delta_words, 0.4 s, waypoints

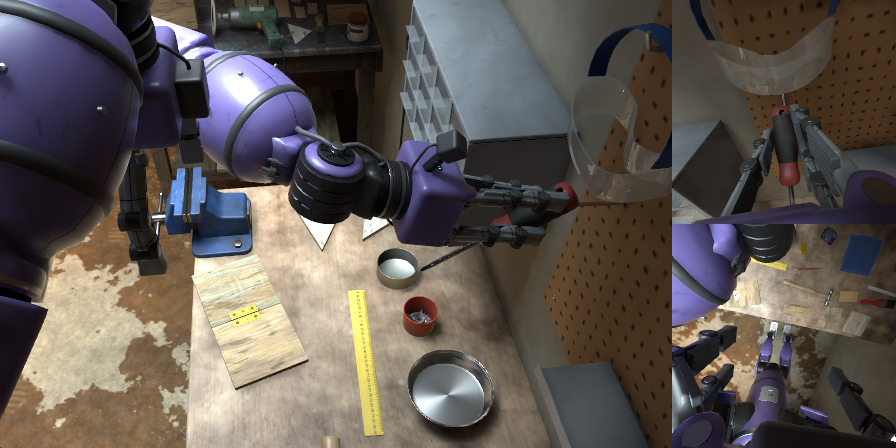R -160 418 408, 0 100 0, 11 0 -99, 128. L 226 519 518, 95 28 14, 16 -4 -99, 29. Camera 1042, 0 73 69, 100 0 0

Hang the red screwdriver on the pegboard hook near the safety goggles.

R right 0 L right 0 tipaway 0 open 36
